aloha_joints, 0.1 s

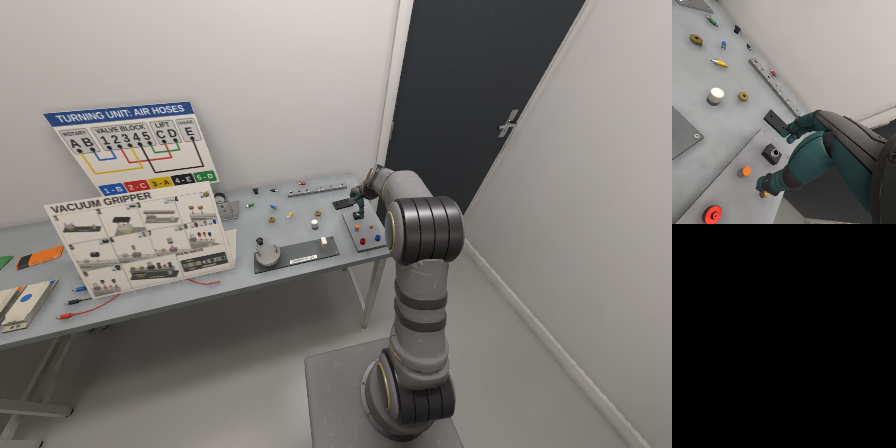R joints 5 24 -7 95 27 28 -36, 579 -56 986, 0 -1 -100, 100 10 0, 61, tips 13 2 105, 18 76 105, 3 76 105. Torso joints 545. Base. Camera 15 142 1518, 68 -15 -72, -21 -98 0
[0.090, 0.415, -0.120, 1.659, 0.467, 0.487, -0.633, 0.76, 0.013, 0.002, 0.105, 0.018, 0.076, 0.105, 0.003, 0.076, 0.105, 0.545, 0.000, 0.000, 0.000]

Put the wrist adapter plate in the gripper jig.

[0.089, 0.421, -0.121, 1.652, 0.466, 0.488, -0.630, 0.76, 0.013, 0.002, 0.104, 0.018, 0.076, 0.105, 0.003, 0.077, 0.105, 0.545, 0.026, -0.005, 0.010]
